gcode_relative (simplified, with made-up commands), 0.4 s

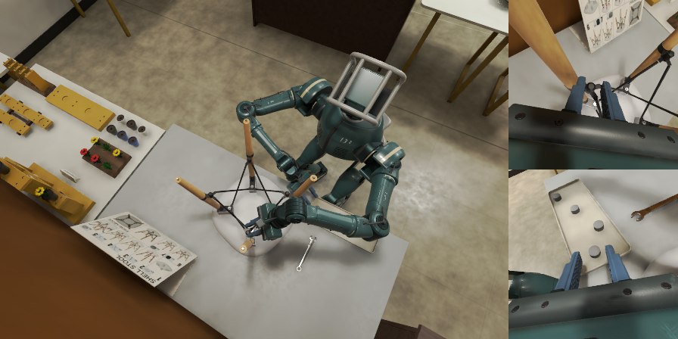R 324 129 789, -11 82 -56, 99 14 1, 38. L 645 129 1048, 64 -31 -71, -44 -90 0, 25. Base. Camera 702 325 2003, -19 -36 -91, -81 59 -6

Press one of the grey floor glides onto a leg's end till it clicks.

T1 G91 G1 X-5.2 Y20.3 Z-6.3 A0.7 B0.4 C0.8 S37.6
